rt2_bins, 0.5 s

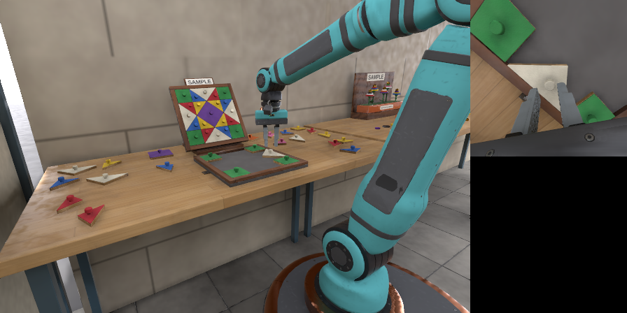R 425 -55 59, 0 0 -100, 66 76 0, 25. Camera -183 603 286, 75 -60 -29, -63 -77 -4

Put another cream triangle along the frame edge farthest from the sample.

0 158 47 140 127 127 191 172
